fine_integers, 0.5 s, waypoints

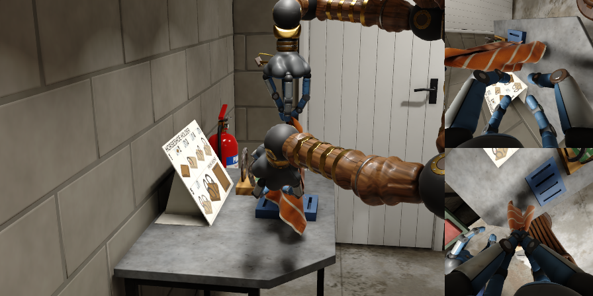R 494 -63 383, 0 0 -100, -98 -17 0, 3, tips 0 -7 182, 8 4 183, 0 16 179, -12 0 182. L 509 98 236, 14 -81 -57, -76 27 -58, 58, tips 0 39 179, 38 0 179, 0 -39 179, -39 0 179. Base. Camera 364 1432 682, 20 -94 -26, -98 -20 -3
49421,-6297,38288,24039,-20193,58,293,0,-656,18226,847,447,18303,31,1597,17908,-1247,18,18153,50892,9780,23569,11819,-22741,12799,5764,0,3862,17879,3837,17,17901,-20,-3862,17865,-3882,-3,17865,0,0,0

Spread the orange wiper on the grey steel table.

49431,-6324,38272,24042,-20196,54,0,0,516,17686,-659,-10,17599,18,670,17482,175,23,17408,50854,9778,23555,11819,-22745,12796,5745,0,3885,17932,3874,17,17914,-20,-3830,17923,-3919,-3,17878,28,-30,0
